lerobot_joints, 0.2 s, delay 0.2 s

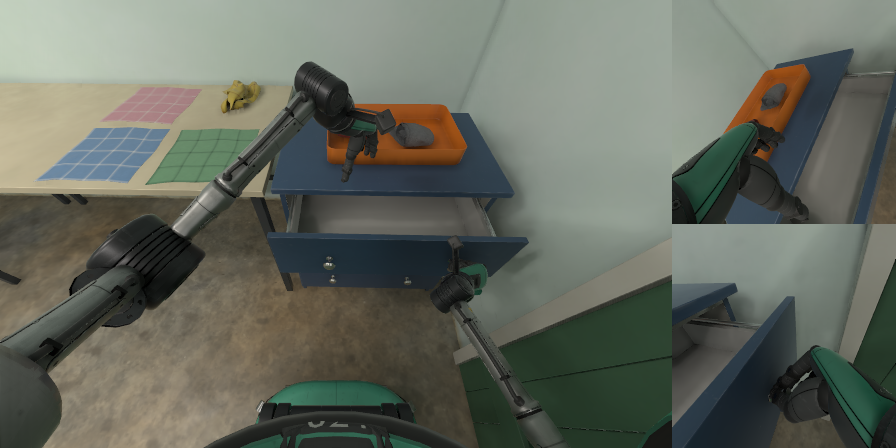R joints -5 18 -13 98 -39 -64 136, 468 -335 667, 66 0 -75, 1 -100 0, 1, tips 24 40 122, 22 49 125, 3 65 126, -13 56 122, -28 51 110. L joints 61 8 -45 82 36 -79 12, 586 -51 923, 0 0 -100, -81 59 1, 92, tips 15 6 125, 21 -100 126, 4 -100 126, -13 -101 121, -28 -99 105. Torso joints 240. Base. Head 0 45. Camera 136 0 1284, 61 0 -79, 0 -100 0
{"right_j1.pos": -5.0, "right_j2.pos": 17.7, "right_j3.pos": -12.6, "right_j4.pos": 97.9, "right_j5.pos": -38.7, "right_j6.pos": -63.5, "right_j7.pos": 135.5, "right_grip.pos": 1, "right_thumb_x.pos": 23.9, "right_thumb_y.pos": 40.5, "right_thumb_z.pos": 122.1, "right_index_x.pos": 22.2, "right_index_y.pos": 49.0, "right_index_z.pos": 125.2, "right_middle_x.pos": 3.2, "right_middle_y.pos": 64.6, "right_middle_z.pos": 126.1, "right_ring_x.pos": -12.8, "right_ring_y.pos": 56.3, "right_ring_z.pos": 121.7, "right_little_x.pos": -27.8, "right_little_y.pos": 50.5, "right_little_z.pos": 109.6, "left_j1.pos": 60.6, "left_j2.pos": 7.7, "left_j3.pos": -45.5, "left_j4.pos": 82.4, "left_j5.pos": 35.9, "left_j6.pos": -79.0, "left_j7.pos": 11.8, "left_grip.pos": 95, "left_thumb_x.pos": 14.8, "left_thumb_y.pos": 6.4, "left_thumb_z.pos": 124.7, "left_index_x.pos": 21.1, "left_index_y.pos": -100.4, "left_index_z.pos": 125.7, "left_middle_x.pos": 3.8, "left_middle_y.pos": -100.1, "left_middle_z.pos": 125.7, "left_ring_x.pos": -12.5, "left_ring_y.pos": -100.8, "left_ring_z.pos": 121.5, "left_little_x.pos": -27.5, "left_little_y.pos": -99.3, "left_little_z.pos": 105.0, "t1.pos": 240.5, "forward.pos": 0.0, "left.pos": 0.0, "turn_left.pos": 0.0, "pan.pos": 0.1, "tilt.pos": 45.0}

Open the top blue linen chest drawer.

{"right_j1.pos": -13.4, "right_j2.pos": 18.4, "right_j3.pos": -11.5, "right_j4.pos": 104.5, "right_j5.pos": -40.8, "right_j6.pos": -63.1, "right_j7.pos": 137.7, "right_grip.pos": 0, "right_thumb_x.pos": 19.4, "right_thumb_y.pos": 62.6, "right_thumb_z.pos": 111.6, "right_index_x.pos": 18.4, "right_index_y.pos": 30.9, "right_index_z.pos": 116.2, "right_middle_x.pos": 4.7, "right_middle_y.pos": 52.5, "right_middle_z.pos": 121.7, "right_ring_x.pos": -11.8, "right_ring_y.pos": 51.4, "right_ring_z.pos": 119.8, "right_little_x.pos": -27.7, "right_little_y.pos": 50.5, "right_little_z.pos": 109.6, "left_j1.pos": 60.6, "left_j2.pos": 7.7, "left_j3.pos": -45.5, "left_j4.pos": 82.5, "left_j5.pos": 35.9, "left_j6.pos": -79.0, "left_j7.pos": 11.8, "left_grip.pos": 95, "left_thumb_x.pos": 14.9, "left_thumb_y.pos": 6.3, "left_thumb_z.pos": 124.7, "left_index_x.pos": 21.0, "left_index_y.pos": -100.4, "left_index_z.pos": 125.8, "left_middle_x.pos": 3.8, "left_middle_y.pos": -100.2, "left_middle_z.pos": 125.7, "left_ring_x.pos": -12.5, "left_ring_y.pos": -101.0, "left_ring_z.pos": 121.4, "left_little_x.pos": -27.7, "left_little_y.pos": -100.6, "left_little_z.pos": 104.7, "t1.pos": 240.4, "forward.pos": 0.0, "left.pos": 0.0, "turn_left.pos": 0.0, "pan.pos": 0.1, "tilt.pos": 45.0}
